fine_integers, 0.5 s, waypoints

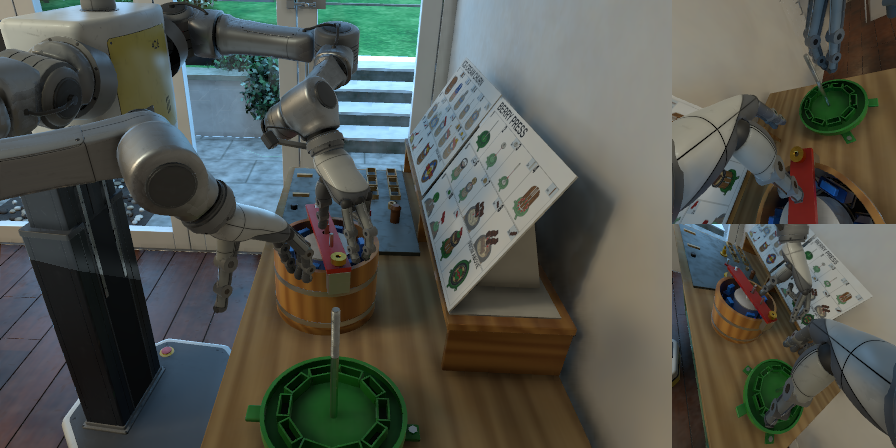R 461 -409 1056, 0 0 -100, 68 73 0, 104, tips 9 -10 133, 25 112 135, 6 113 135, -11 113 131. L 549 -222 1025, 0 0 -100, -70 71 0, 103, tips 9 10 133, 25 -108 136, 6 -111 136, -11 -44 71. Base. Camera 637 -931 1463, -11 86 -50, 99 14 2
46141,-40866,105615,-11540,-29209,-29,10370,875,-1007,13304,2487,11232,13489,650,11273,13532,-1136,11317,13132,54939,-22175,102540,-11938,29043,-64,10313,877,995,13295,2536,-10776,13625,642,-11100,13560,-1115,-4376,7097,0,0,0

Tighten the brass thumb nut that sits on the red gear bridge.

46143,-40818,105649,-11553,-29212,-89,10370,877,-993,13308,2491,11222,13493,655,11266,13535,-1140,11305,13136,54939,-22175,102140,-13954,28141,-18,7839,1153,-576,13392,2515,-10091,13550,639,-9520,13558,-1121,-4413,7060,11,-20,0
